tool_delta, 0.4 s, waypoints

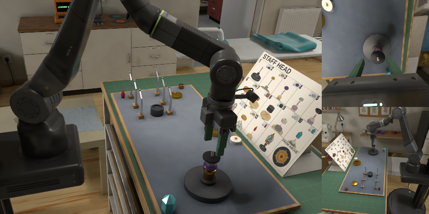R 169 514 701, 0 100 0, 30 0 -95, 62. Base. Camera 1539, 2 50 87, 100 -4 0

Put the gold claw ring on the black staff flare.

R538438503500500502540 B500500500
